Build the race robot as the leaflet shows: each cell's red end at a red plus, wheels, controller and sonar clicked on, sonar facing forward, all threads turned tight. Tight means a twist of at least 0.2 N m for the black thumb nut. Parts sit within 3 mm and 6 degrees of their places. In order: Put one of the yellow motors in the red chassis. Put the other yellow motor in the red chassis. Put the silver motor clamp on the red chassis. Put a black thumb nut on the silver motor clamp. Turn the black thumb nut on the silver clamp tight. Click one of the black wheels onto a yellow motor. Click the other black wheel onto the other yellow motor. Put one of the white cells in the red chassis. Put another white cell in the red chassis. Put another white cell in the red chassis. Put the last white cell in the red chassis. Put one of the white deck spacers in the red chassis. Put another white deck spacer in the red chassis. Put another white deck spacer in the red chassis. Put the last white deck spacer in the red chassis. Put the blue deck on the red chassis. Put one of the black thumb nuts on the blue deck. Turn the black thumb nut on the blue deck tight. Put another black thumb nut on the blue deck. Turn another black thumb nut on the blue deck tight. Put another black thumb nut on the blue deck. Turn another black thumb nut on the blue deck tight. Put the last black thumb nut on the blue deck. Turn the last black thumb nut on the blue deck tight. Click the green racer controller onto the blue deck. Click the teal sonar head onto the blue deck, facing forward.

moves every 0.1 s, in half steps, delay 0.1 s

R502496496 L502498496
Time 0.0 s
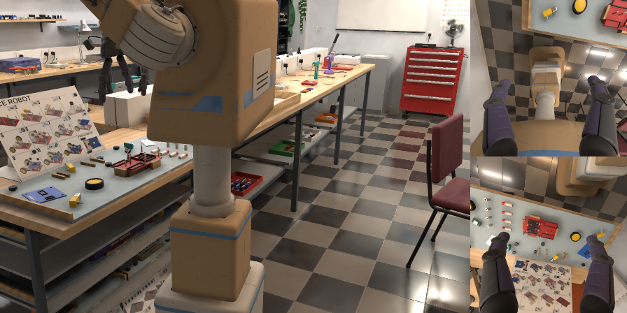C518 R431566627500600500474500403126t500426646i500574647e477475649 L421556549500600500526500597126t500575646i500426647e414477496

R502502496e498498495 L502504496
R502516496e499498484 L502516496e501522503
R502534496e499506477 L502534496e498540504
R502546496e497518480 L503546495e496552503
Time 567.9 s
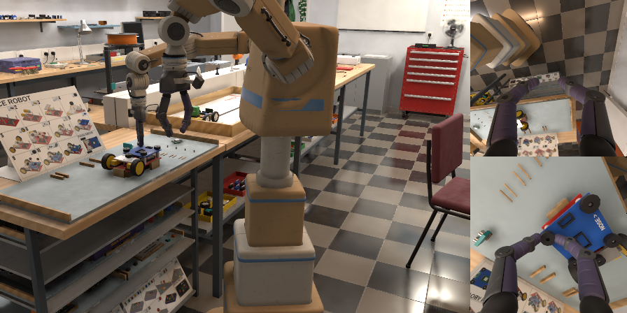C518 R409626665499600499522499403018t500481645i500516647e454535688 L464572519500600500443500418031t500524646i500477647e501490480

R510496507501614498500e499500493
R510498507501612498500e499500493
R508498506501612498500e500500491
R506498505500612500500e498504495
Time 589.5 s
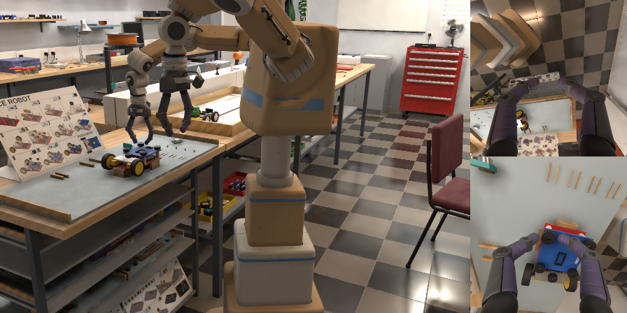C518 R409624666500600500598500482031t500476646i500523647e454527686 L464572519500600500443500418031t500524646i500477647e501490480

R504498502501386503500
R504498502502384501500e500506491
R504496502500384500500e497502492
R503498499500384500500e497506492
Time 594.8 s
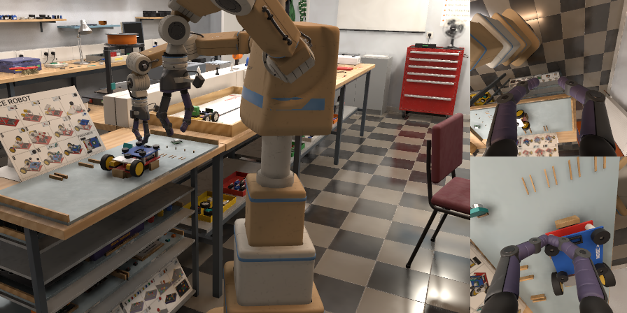C518 R410626667500600501566500425000t500493642i500503643e454535688 L464572519500600500443500418031t500524646i500477647e501490480

Rt500502501i500500502
R493496487t500505500
Rt500506500
Rt500504499i500502501
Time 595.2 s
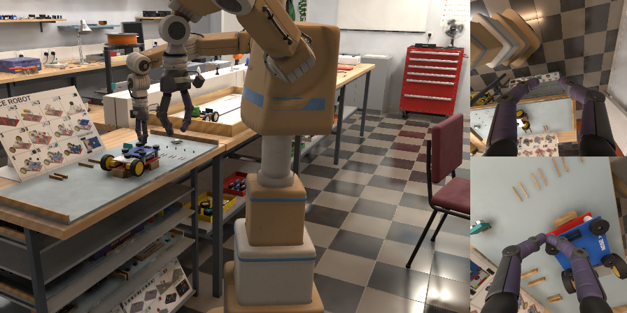C518 R411626667501600500553500415000t500489647i500502645e454536688 L464572519500600500443500418031t500524646i500477647e501490480

R501498498500500500500t500505497i500497499
Rt500505497i500496499
Rt500505498
R502494496
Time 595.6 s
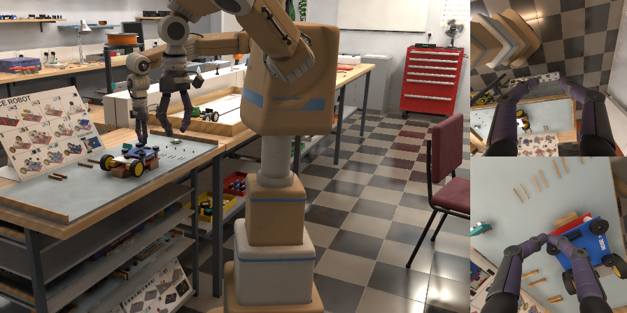C518 R411627667501600500552500415000t500491646i500504646e454536688 L464572519500600500443500418031t500524646i500477647e501490480

Rt500504498
R502492496t500504498
R502482496
R501472498i500496498
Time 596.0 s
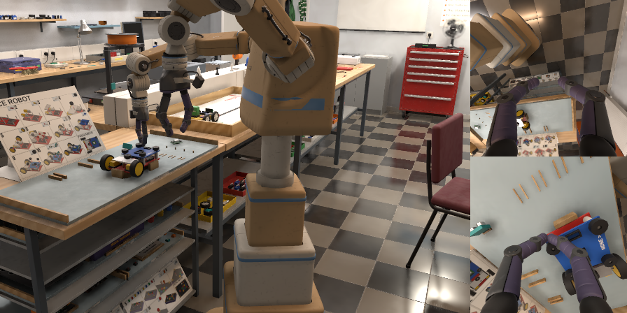C518 R411627667501600500552500415000t500491646i500504647e454536688 L464572519500600500443500418031t500524646i500477647e501490480

R501468498t500504498e497476496
R501472498e498478495
Rt500503498e499486493
R504494500
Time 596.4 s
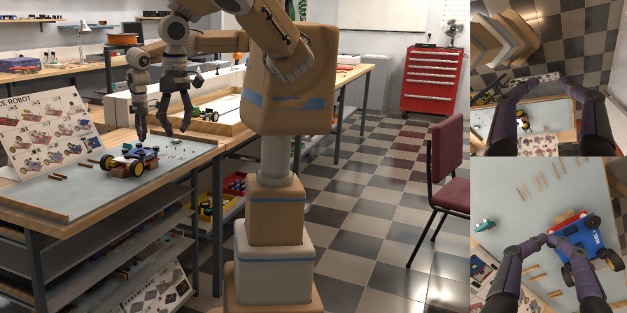C518 R410621666501600500552500415000t500491646i500504646e454532689 L464572519500600500443500418031t500524646i500477647e501490480

R504496500
Ri500497498
R504496502500492500500t500503499i500498499
R504494502500470500500t500497500i500505500
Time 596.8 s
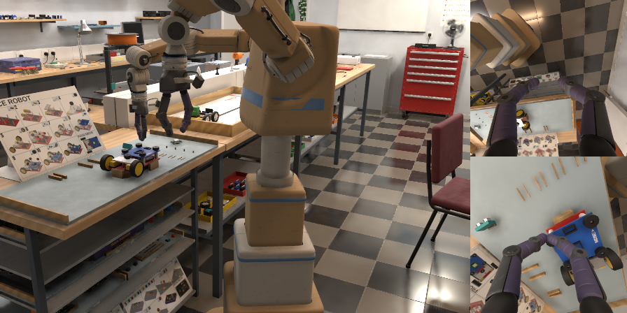C518 R410621666501600500552500415000t500491646i500504646e454531689 L464572519500600500443500418031t500524646i500477647e501490480

R504492500500444500500t500488500i500516501
R504492500500416500500t500483500i500521501
R503490499498400499500
R502488501497392501500t500493500
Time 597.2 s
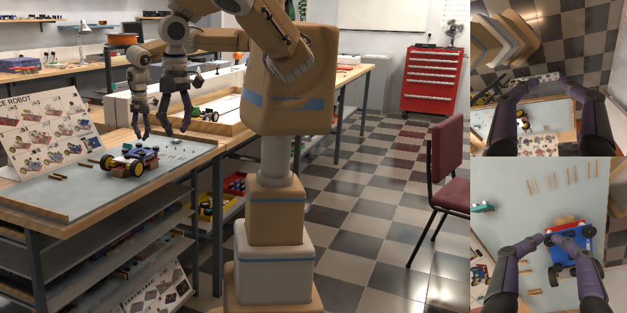C518 R411620666501600501579500438018t500481646i500515647e454529689 L464572519500600500443500418031t500524646i500477647e501490480

R504488500497392501500
R504490502500394500500i500501500
R502490501500394500500t500501500
R502490501500394500500i500499500e498490490
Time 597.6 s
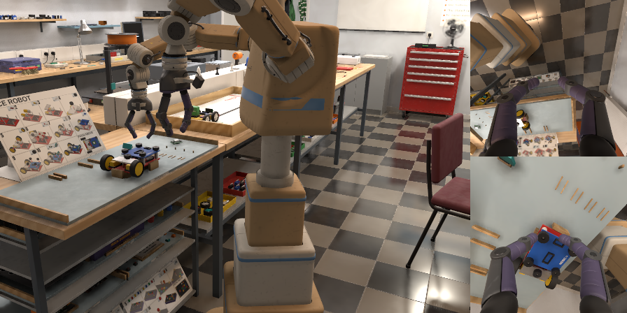C518 R411618666501600500599499510035t500474646i500525647e454524688 L464572519500600500443500418031t500524646i500477647e501490480

R504488500498392499500e499494497
R504488502498392499500e499496497
R504488502497392501500e500494496
R504490502497394501500e500498500
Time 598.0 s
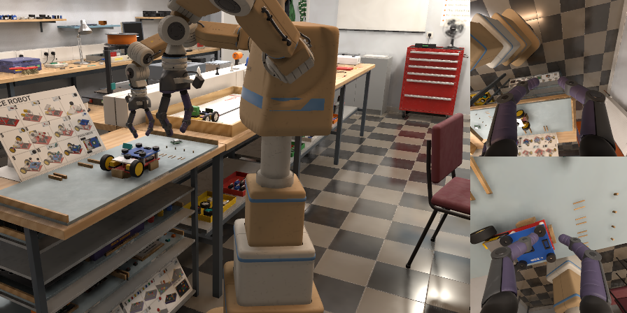C518 R410617666501600500565499576034t500475646i500525647e455522688 L464572519500600500443500418031t500524646i500477647e501490480

R504490502500402500500e498502495
R504492502500420500500e498504495
R503494499500442500500
R503496499500470500500
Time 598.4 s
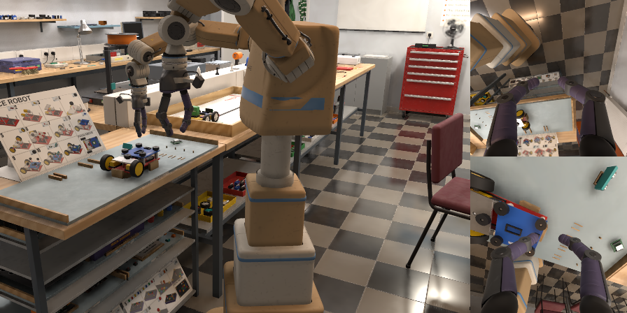C518 R410615667501600500503500600033t500475646i500524647e455521688 L464572519500600500443500418031t500524646i500477647e501490480

hold
R504496502
hold
hold
hold
